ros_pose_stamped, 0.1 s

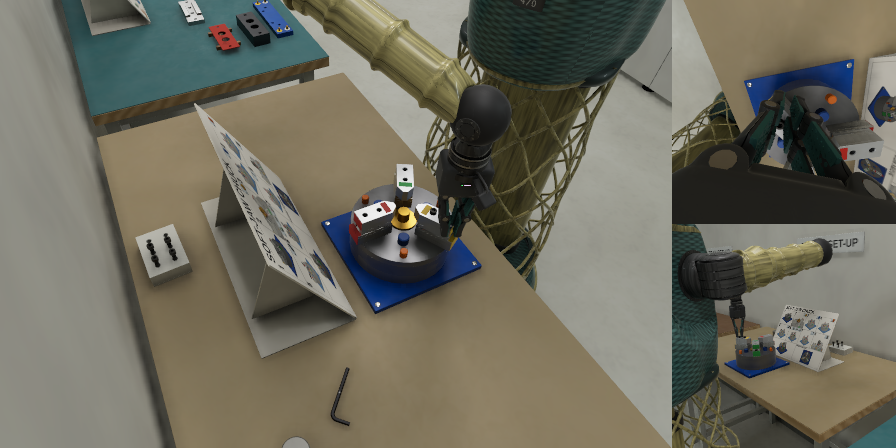R 604 81 165, 0 1 -100, 56 -83 0, 11. Base. Camera 1197 246 832, -53 -37 -76, -58 81 1
pose: {position: {x: 0.6037, y: 0.0815, z: 0.1649}, orientation: {x: -0.956, y: -0.292, z: -0.003, w: 0.003}}
gripper: {position: 0.0107}
base: {forward: 0.0000, left: 0.0000, turn_left: 0.000}

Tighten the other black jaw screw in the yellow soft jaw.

pose: {position: {x: 0.6054, y: 0.0774, z: 0.1647}, orientation: {x: -0.980, y: -0.199, z: -0.003, w: 0.002}}
gripper: {position: 0.0000}
